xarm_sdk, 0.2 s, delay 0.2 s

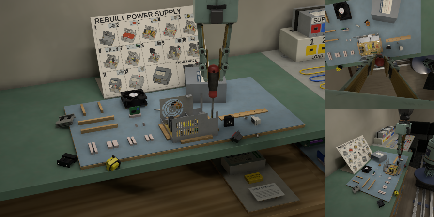R 712 533 216, 2 0 -100, -67 -74 -1, 30. Base. Camera -223 1558 816, 67 -59 -46, -67 -74 -3
arm.set_servo_cartesian([712.3, 533.2, 216.4, -179.3, -1.0, -42.5])
arm.set_gripper_position(147)
base.move(0.0, 0.0, 0.0)

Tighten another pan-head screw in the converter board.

arm.set_servo_cartesian([714.1, 534.1, 217.6, -179.3, -1.0, -5.6])
arm.set_gripper_position(102)
base.move(0.1, 0.1, 0.0)
